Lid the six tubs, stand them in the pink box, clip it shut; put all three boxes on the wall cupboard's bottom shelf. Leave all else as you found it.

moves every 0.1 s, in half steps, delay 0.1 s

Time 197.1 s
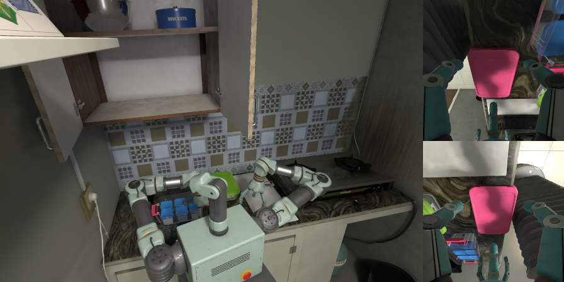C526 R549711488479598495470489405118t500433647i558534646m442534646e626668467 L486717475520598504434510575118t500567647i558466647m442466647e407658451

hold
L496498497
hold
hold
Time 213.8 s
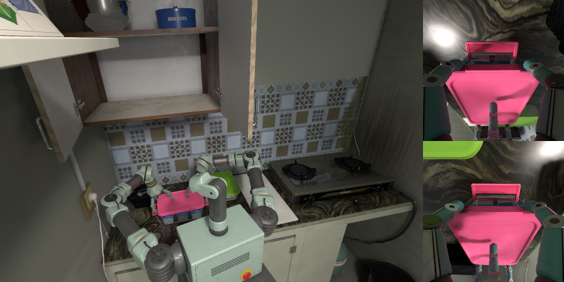C526 R471724520482598497471492405118t500434647i558534647m442534646e550656507 L415725507521597506433510573119t500567647i559466646m442466647e385664435

R502506498 L503502496i493499501
R507500497 L497500493500502500500
R511498498500500502500 L489500492
R515496499 L485498491i493499500
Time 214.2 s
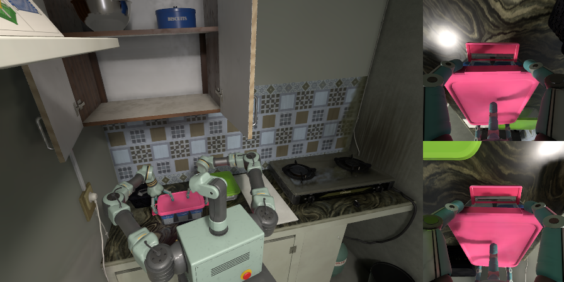C526 R471726520481598495472489405117t500434647i557534647m442534646e551658507 L415726508521598504433511573118t500567647i558466647m442466647e386664436

Rt500499500i497500500 Li495500500
Ri499499500 Lt500501500i498500500
Ri503499499 Li503501500
Ri505499499 Li505501500
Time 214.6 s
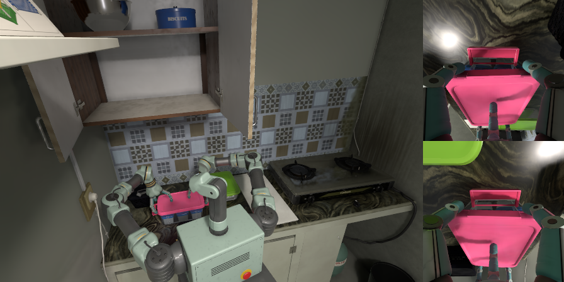C526 R473726521480598494471489405115t500434647i553534647m442534646e553658507 L413726507521598504433511574114t500565647i552465647m442466647e385664435

Lt500501500i505501500
hold
L500496498
R498496498496500499500 L500494500496500499500
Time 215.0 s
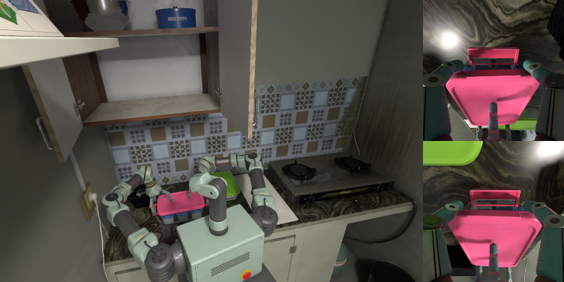C526 R473726521480598494471489405117t500433647i557533646m442534646e553658507 L413726507521598504433511574117t500567647i557467647m442466647e385664435

R496492497490500500500 L502490500490500500500
R493492496 L508490502
R489494496 L514492501
R487496495 L516494501
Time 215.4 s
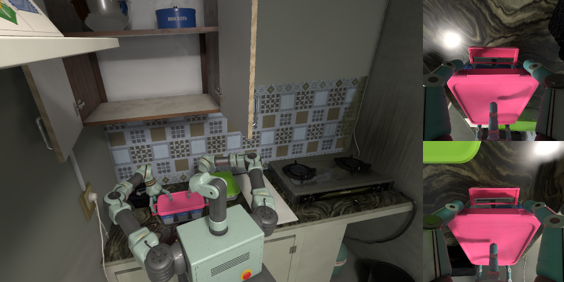C526 R472725521480598491471485405117t500433647i558533646m442534646e552658507 L413725507521598500433514573118t500567647i558467647m442466647e387663437

R487496495 L515496499
R491496494 L511496498
R495496493 L509498496500500498500
R498496491 L507498495
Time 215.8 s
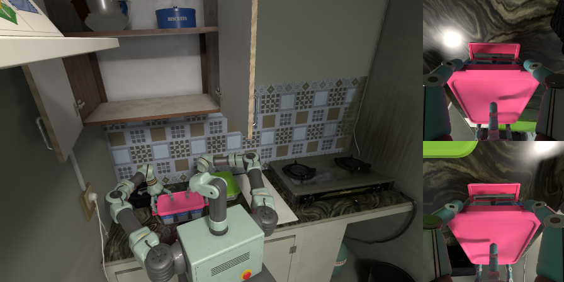C526 R471725520481598490471484406118t500433647i559532646m442534646e550658507 L415724507521598499433515573118t500568647i559467647m442466647e388663438

R498496489 L505498493
R498496489502500500500t500501500i498502501 L505498493
R498498491t500502500 L505500493502500500500i498498500
R499500494506498501500 L505502493506500501500t500498500
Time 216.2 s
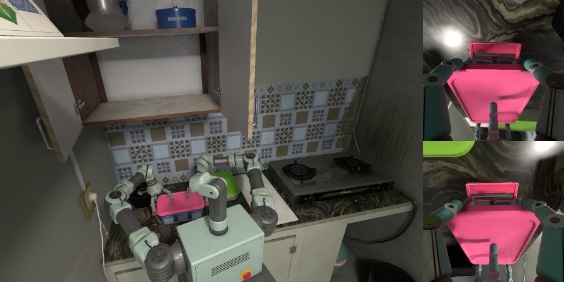C526 R471725519481598490471485406119t500432647i559532646m442534646e550658507 L415725507521598500433515573119t500568647i559468647m442466647e387663438

R499502494508498502500i498503500 L505504493508502502500i497497500
R499504494510498502500i497503500 L505504493508502500500
R499504494510500502500t500503500 L507504495508502500500t500498500
L507504495
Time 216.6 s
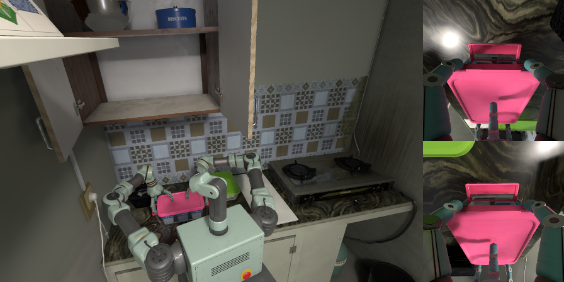C526 R471726519481598494471488405119t500432646i559533647m442534646e551658507 L415725507520598503433512573119t500568646i559467647m442466647e386664436

R498500498 L505502497504500501500i497497500
R502498498 L501500496t500497501
R508496502 L494498497i496497500
R514496503i496502500 L489496496
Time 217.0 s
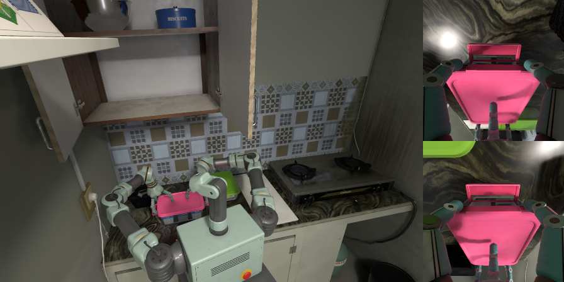C526 R471726519480598496471490405119t500433646i559534647m442534646e551658507 L415726506520598505433510573119t500567646i559466646m442466647e385664435

R516494501 L487496495
R514496501 L489496494t500500499
Rt500499500i501499500 L493496495t500501500i501501500
Ri502498500 Lt500502500i502502500
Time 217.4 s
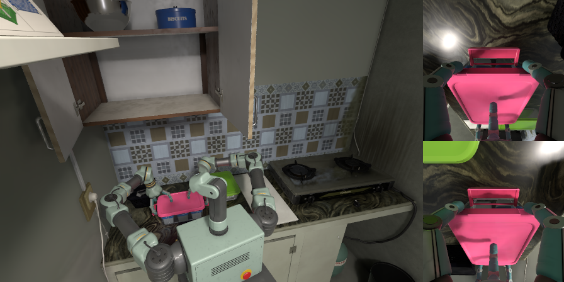C526 R473726520480598496471490405116t500435646i556536646m442534646e553658507 L413726506520598505433510574116t500565647i556464646m442466647e384664434

Li502502500
Rt500499500
Ri501500500
R507494497 L497494495
R527480497497496504500 L478480488499504496500
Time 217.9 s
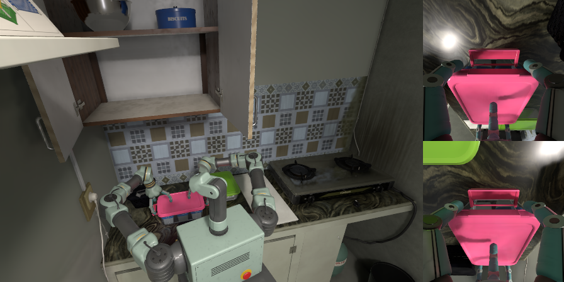C526 R473726520480598496471490405117t500433646i557534647m442534646e553658507 L413726506520598505433510573118t500567647i557466646m442466647e384664434

R549464497495490505500 L458466477497508493500
R561464492489482512500 L450464466497518485500
R559474481486472518500 L457474457494526478500
R552488472482466521500 L466488453493534474500
